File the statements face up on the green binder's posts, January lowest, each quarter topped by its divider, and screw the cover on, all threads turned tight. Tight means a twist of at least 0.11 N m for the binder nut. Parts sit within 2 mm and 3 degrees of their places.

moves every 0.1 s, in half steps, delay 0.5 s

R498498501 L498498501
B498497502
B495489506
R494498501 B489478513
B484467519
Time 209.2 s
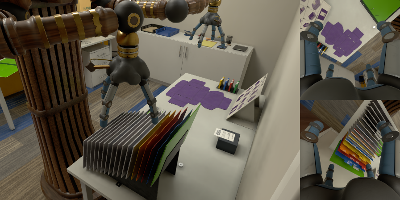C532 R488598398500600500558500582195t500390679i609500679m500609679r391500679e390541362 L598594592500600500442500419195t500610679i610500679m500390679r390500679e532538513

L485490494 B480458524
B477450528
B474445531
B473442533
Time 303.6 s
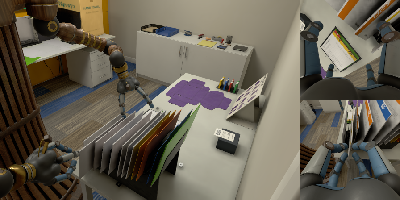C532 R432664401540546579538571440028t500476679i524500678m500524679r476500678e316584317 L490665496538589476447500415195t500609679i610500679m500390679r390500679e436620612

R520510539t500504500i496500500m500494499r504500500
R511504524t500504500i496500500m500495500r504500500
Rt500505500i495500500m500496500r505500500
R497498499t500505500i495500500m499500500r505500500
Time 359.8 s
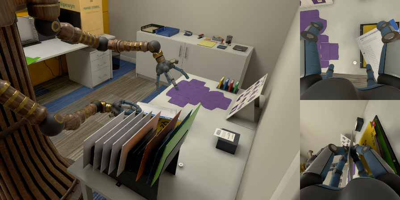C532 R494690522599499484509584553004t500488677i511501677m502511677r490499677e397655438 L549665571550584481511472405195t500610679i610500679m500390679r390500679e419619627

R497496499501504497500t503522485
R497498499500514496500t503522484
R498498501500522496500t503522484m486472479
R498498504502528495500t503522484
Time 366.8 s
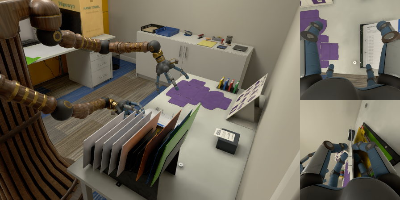C532 R496702528591506459517585549034t500476679i524501679m499530680r476500678e397660464 L549665571550584481511472405195t500610679i610500679m500390679r390500679e421625629

R488506502513474523500m500498500
R488506502511472524500i498499499
R489506501511472524500
R484506495512478521500i498499499m500499499
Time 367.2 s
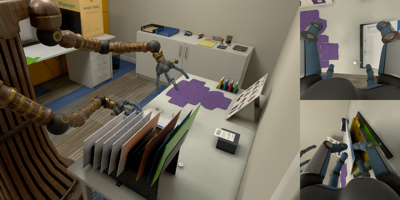C532 R494704529594525478492581558030t500476679i525500679m500525679r476500678e397667445 L549664570550584481511472405195t500610679i610500679m500390679r390500679e421625629

R458502475507488512500i498500499
R441490460501494502500i498500499m499499499
R443464464496492498500
R456438472490488494500i500500501m500501500
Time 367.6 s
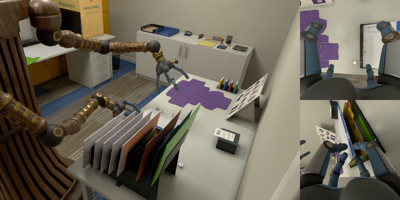C532 R492707531590543500466572560028t500476678i524500679m500524679r476500678e394670431 L549665570550584481511472405195t500610679i610500679m500390679r390500679e421625629

R465424474483482491500e514484451
R470420471478476490500i501500500
R470424464478474490500
R467432459480474489500
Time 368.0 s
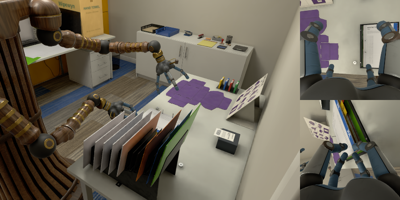C532 R482706526587549510455567559028t500476678i523500678m500523679r476500678e386676419 L549664570550584481511472405195t500610679i610500679m500390679r390500679e421625629

R466438453479474487500
R468440447477474488500
R468446444478474490500
R467450443480472489500
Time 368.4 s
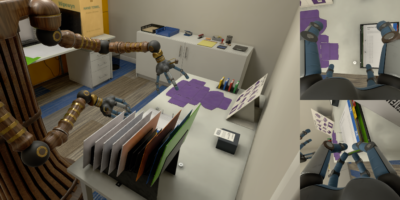C532 R475690521587545518452576543029t500476678i523499679m500524679r476500678e389671405 L549665571550584481511472405195t500610679i610500679m500390679r390500679e421625629

R465454439479472487500
R463456436479474487500
R465460435479474487500
R467464434479472487500
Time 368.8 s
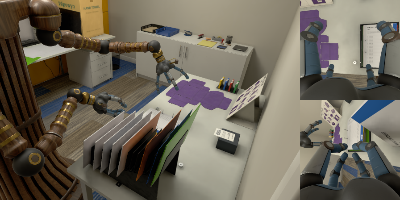C532 R467676511586541529453586520029t500476678i523499678m500524679r476500678e392661386 L549664570550584481511472405195t500610679i610500679m500390679r390500679e421625629

R468466431479472487500
R467468429481472488500
R467470429481472488500
R467472429480472486500e450382416
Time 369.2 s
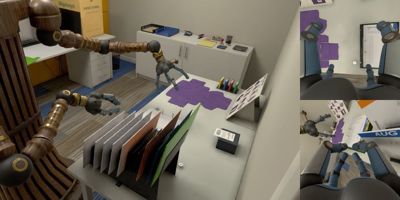C532 R459666498583538541460591497029t500476678i524500678m500524679r476500678e392644363 L549664570550584481511472405195t500610679i610500679m500390679r390500679e421625629

R467476429480472486500e440384423
R466478425480472486500e431382431
R468480424479472484500
R470484423479472484500
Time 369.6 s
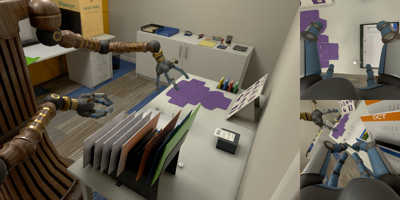C532 R452659484577537552472593476029t500476678i524499678m500524679r476500678e385620342 L549665570550584481511472405195t500610679i610500679m500390679r390500679e421625629

R470486423482472485500
R469490421482472485500
R469494421481472483500
R471498420481472483500
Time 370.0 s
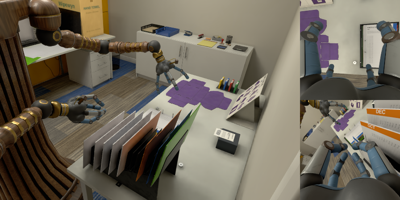C532 R444654469569537562489590458029t500476678i524499678m500524679r476500678e370597326 L549665570550584481511472405195t500610679i610500679m500390679r390500679e421625629

R474504418481472483500
R474510418481472483500
R477518419482472485500
R480528420482472485500e432520497
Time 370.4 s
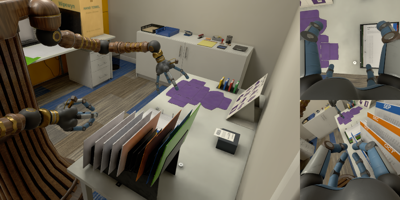C532 R437652453560539570509584446029t500476678i524499678m500524679r476500678e349580318 L549664570550584481511472405195t500610679i610500679m500390679r390500679e421625629

R486542423482474485500e451530498
R493552431483478487500
R498554448491486492500
R502546467
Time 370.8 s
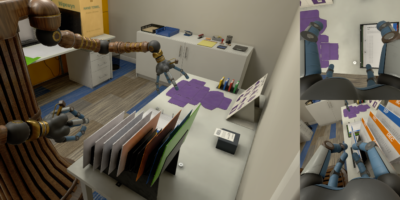C532 R430653437550542576531573439029t500476678i524499678m500524679r476500678e327579316 L549664570550584481511472405195t500610679i610500679m500390679r390500679e421625629

R501526486
R500508496
R499500498
hold
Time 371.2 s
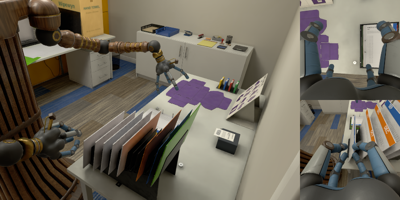C532 R427662422541546579549562439029t500476678i524499678m500524679r476500678e317588316 L549664570550584481511472405195t500610679i610500679m500390679r390500679e421625629

hold
hold
R499500498
hold
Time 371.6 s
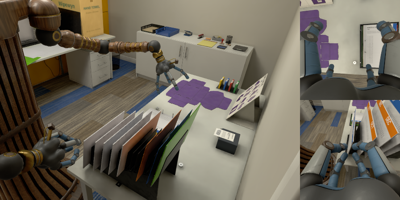C532 R427667419540546579550562439029t500476678i524499678m500524679r476500678e316590316 L549664570550584481511472404195t500610679i610500679m500390679r390500679e421625629

R497500499
hold
hold
R505502509504504507500
R512506516507508517500
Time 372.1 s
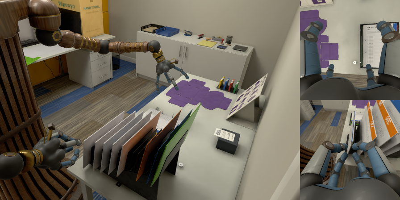C532 R427668419540546579550561439029t500476678i524499678m500524679r476500678e317590316 L549664570550584481511472405195t500610679i610500679m500390679r390500679e421625629

R517510522510512522500
R520512528510514522500
R522512536508510514500
R524510542503504505500t500502500i498500500m500498500r502500500
R523510544t500504500i496500500m500496500r504500500
R523510544500500500500t500504500m500495500r504500500
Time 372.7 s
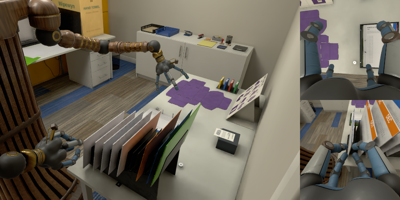C532 R429669421540546579542567439029t500476678i524500678m500524679r476500678e323589316 L548664570550584481511472404195t500610679i610500679m500390679r390500679e421625629

R522510543t500504500i496500500m500495500r505500500
R519508538t500504500i496501500m500495500r505500500
R510504522t500504500i496500500m500495500r505500500
Rt500504500i495500500m500495500r505500500
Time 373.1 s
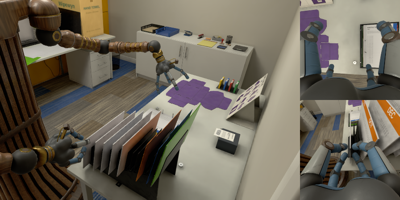C532 R435671429540546579532574441027t500477678i523499678m500523679r477500679e336590317 L549664570550584481511472404195t500610679i610500679m500390679r390500679e421625629

Rt500504500i495500500m500495500r505500500
Rt500504500i495500500m500499500r505500500
Rt500504498i493500496m500492496r507500496
Rt500513492i480499487m499479486r520501487
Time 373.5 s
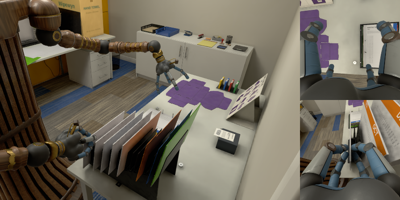C532 R440674438539546579532574441016t500483679i518500679m500518679r483500679e346591318 L549665570550584481511472404195t500610679i610500679m500390679r390500679e421625629

Rt500520486i469499477m499468477r530501477
R497498499t500522484i468498475m498467475r532502475
R499486498i469498476m498468476r531502476
R502470496t500520486r530502477
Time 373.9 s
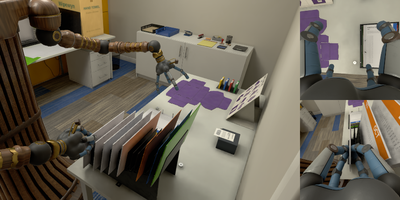C532 R440674438540546579532574441010t500486679i515500680m501515680r487499680e346591318 L548664570550584481511472405195t500610679i610500679m500390679r390500679e421625629

R506446494
R507422492i469497477m497469477e502436499 Le503500498
R510404490e496424500
R513394490e490430503
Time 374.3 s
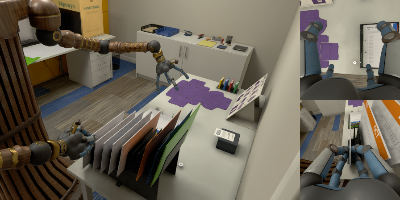C532 R440673438540546579532574441003t500489677i512501677m501512677r490499677e346591318 L549665570550584481511472405195t500610679i610500679m500390679r390500679e421625629

R515390489
R515390489
R515392489i469496477m496469477r529503478
R518394492504504500500
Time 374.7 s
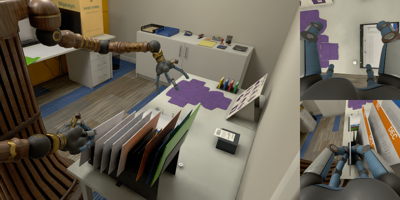C532 R442660437540547579532574440003t500489677i512501677m502511677r490499677e346576318 L549664570550584481511472405195t500610679i610500679m500390679r390500679e421625629

R533408509513514502500
R547430531518522504500
R555462552523528503500
R555490568524530505500
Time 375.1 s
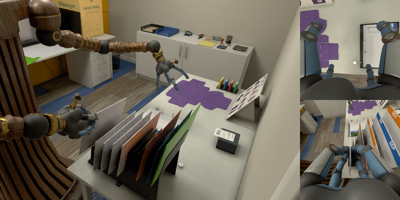C532 R445636435539548579532573440003t500489677i512501677m502511677r490499677e342559320 L549664570550584481511472405195t500610679i610500679m500390679r390500679e421625629

R548512576525530507500i469495477r529504478
R540524579524532505500
R534536575524532505500e599588520
R528542574525532504500t501520486i469494477m495470478r529505479
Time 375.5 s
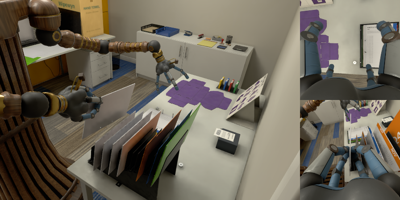C532 R454618439547543577523579443003t500489677i512501677m502511677r490499677e347552322 L548664570550584481511472405195t500610679i610500679m500390679r390500679e421625629

R524546571524532502500
R523548570523530503500
R522548571523530503500
R520550567524530502500
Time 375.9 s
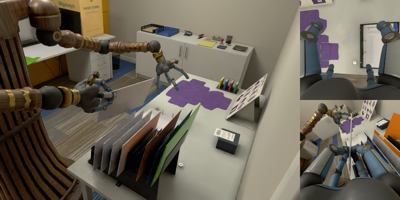C532 R466621455562533571506588454003t500489677i512501677m502511677r490499677e368562327 L549665570550584481511472405195t500610679i610500679m500390679r390500679e421625629

R518552564524528502500e562642573
R517552562525528500500t501521485i469493476m494470478r529506478e560624586
R517554562525528500500e553618594
R515556563525528500500e538626600
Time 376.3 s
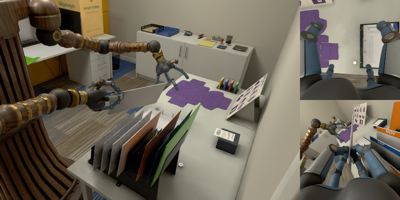C532 R473631470576524560494595470003t500489677i512501677m502511677r490499677e387590335 L549664570550584481511472404195t500610679i610500679m500390679r390500679e421625629

R515558563527530499500
R514558561527530499500
R513560559526528497500
R514562557525528495500
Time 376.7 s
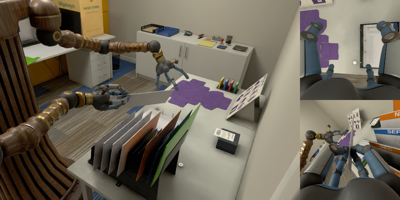C532 R479641484587516547487599490003t500489677i512501677m502511677r490499677e400617352 L549664571550584481511472404195t500610679i610500679m500390679r390500679e421625629

R514564557527530494500t501521485i469492476m493470478r529507478
R512566558527530494500
R511570556527528494500
R511570551526526492500
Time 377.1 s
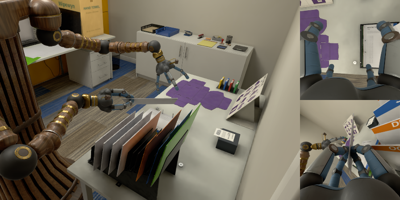C532 R484653497595510530486598512003t500489677i512501677m502511677r490499677e402644376 L549665571550584481511472405195t500610679i610500679m500390679r390500679e421625629

R511568547524524493500
R510568545522522494500e470540618
R508568539518520495500t501521485i469491476m492470478e473530610
R505564534513516495500t501521485r529508478
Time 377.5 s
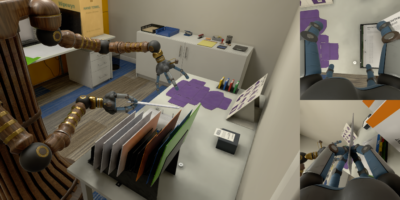C532 R489667508600503509494594533003t500489677i512501677m502511677r490499677e398663402 L549665571550584481511472405195t500610679i610500679m500390679r390500679e421625629

R503548526509510495500t501521485i469490476
R498524513505504497500t501521485m491471479
Rt501521485
Rt501521485
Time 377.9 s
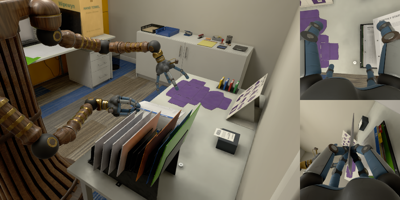C532 R493682517600500491504587549003t500489677i512501677m502511677r490499677e393671427 L549665570550584481511472404195t500610679i610500679m500390679r390500679e421625629

Rt502521485
Rt502521485
Rt502521485m490471479
Rt502521485i469489476
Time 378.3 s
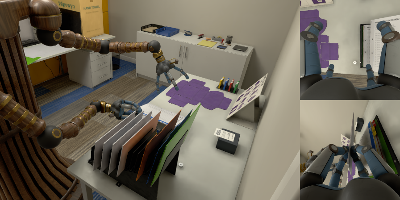C532 R494690521599499484510584554003t500488677i512501677m502511677r490499677e393671435 L549665571550584481511472405195t500610679i610500679m500390679r390500679e421625629

R497498499t502521485
Rt502521485r529509479
Rt502521485
Rt502521485
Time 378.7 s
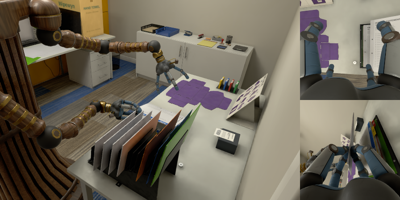C532 R494690522599499485509584554003t500488677i512501677m502511677r490499677e393671435 L549664570550584481511472405195t500610679i610500679m500390679r390500679e421625629

R498498501t502521485i469488475r529509478
R507504512501500497500t502521484m489471479
R518514524502498496500t502522484
R519520526t502522484r529510478
R514520520502500499500t502522485
R506516510t502522485
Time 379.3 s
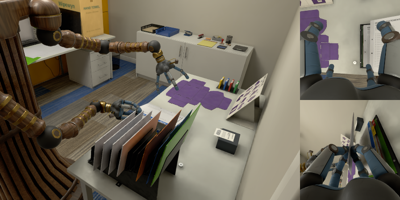C532 R494691522599499485509584554003t500488677i512501677m502511677r490499677e393671435 L549664570550584481511472405195t500610679i610500679m500390679r390500679e421625629

R501512502t502522484
R496508498t502522484
R494502497t502522485
R494500497t502522485
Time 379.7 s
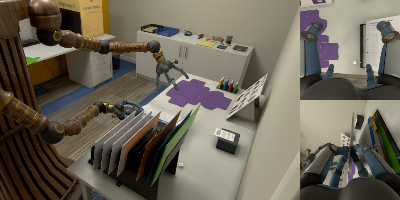C532 R498695527599498485510583555003t500488677i512501677m502511677r490499677e395669443 L549665571550584481511472405195t500610679i610500679m500390679r390500679e421625629

R496502498498500501500t502522484i469487475m488472479
R497508499495500503500t502522484
R500514500492500502500t502522484
R499510503494500501500t502522485r529511478
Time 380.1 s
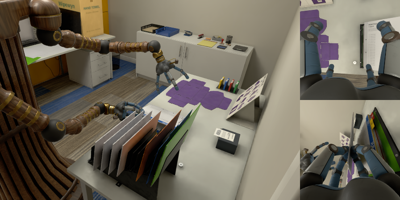C532 R498697527599498485510583555003t500488677i512501677m502511677r490499677e394669444 L549664570550584481511472405195t500610679i610500679m500390679r390500679e421625629

R498502501t502522485
R497496499500500500500t502522484
R498496497t502522484i469486475
R498498497500500500500t502519487i472488479m490475483r526509481
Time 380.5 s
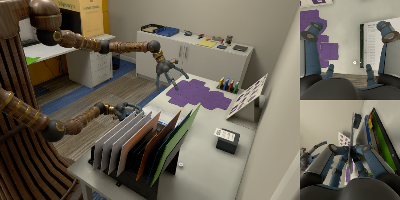C532 R498700527599500485508585552003t500488677i512501677m501511677r490499677e394669444 L549664570550584481511472405195t500610679i610500679m500390679r390500679e421625629

Rt501508495i488496493m496489494r511504493
Rt500499500i501500500m500501500r499500500
Rt500499500m500501500
Rt500499500i501500500m500502500r499501500
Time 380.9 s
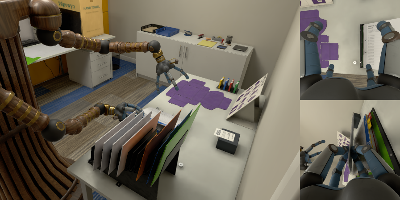C532 R498700528599501485506586551003t500488677i512501677m501511677r490499677e394669444 L549665570550584481511472405195t500610679i610500679m500390679r390500679e421625629

R497498499t500499499i501499499m499501499r499501499
Rt500496499i504499499m499504499r495501499
Rt500491500i509499500m498509500r489501500
Rt500491501i510498501m498510501r490501501
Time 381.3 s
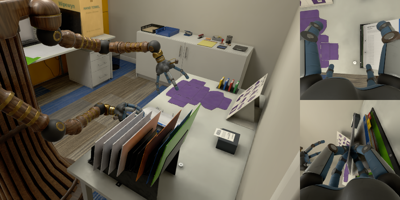C532 R498701528599501485506586551008t500486678i514501678m502513678r488498678e394669444 L549664570550584481511472405195t500610679i610500679m500390679r390500679e421625629

Rt500495502i509498502m497509502r494501502
Ri506498501m498507501
R492502502504496511500i502500501m498505501r499500501
R484508504508490526500i498500500
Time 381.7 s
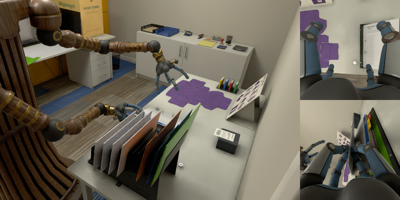C532 R498701528599501485507586551017t500481677i518501677m502518677r483499677e394669444 L549665570550584481511472405195t500610679i610500679m500390679r390500679e421625629

R482508505511486531500i496501500m499501501
R481506506511486531500m500498500 L496496498
R482506508511486531500i496500499m501496500e498504469 L495490480502506499500
R482508508512486533500i496499499m501496500e502502471 L491480457506516499500
